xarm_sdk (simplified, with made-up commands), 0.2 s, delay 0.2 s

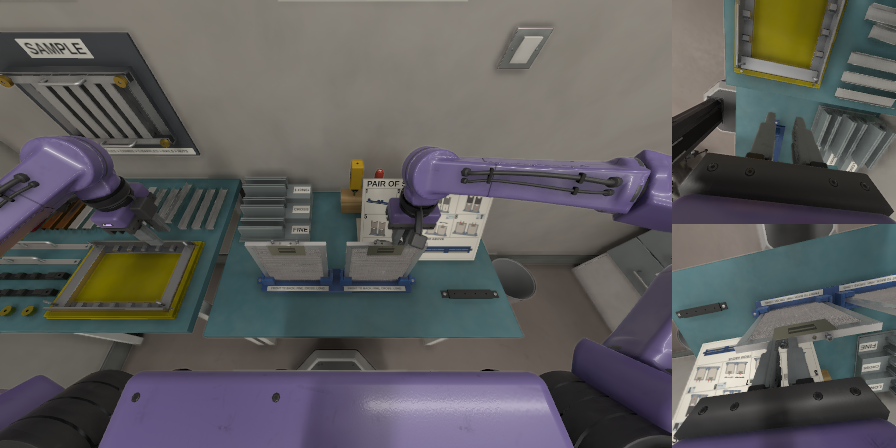R 406 -156 988, 0 0 -100, 0 100 0, 15. L 402 415 1011, 0 0 -100, 100 0 0, 26. Base. Head 0 55. Camera 122 0 1452, 57 0 -82, 0 -100 0
right.set_servo_cartesian([405.5, -155.7, 988.4, -179.9, -0.1, -179.9])
right.set_gripper_position(134)
left.set_servo_cartesian([401.7, 414.8, 1010.8, -180.0, 0.0, 90.2])
left.set_gripper_position(233)
base.move(0.0, 0.0, 0.0)
head.move(0.1, 54.9)

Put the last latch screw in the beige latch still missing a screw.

right.set_servo_cartesian([405.1, -156.1, 1002.3, -180.0, 0.0, -179.9])
left.set_servo_cartesian([401.6, 414.7, 1010.9, -180.0, 0.0, 90.2])
base.move(0.2, 0.0, 0.0)
head.move(0.0, 54.9)
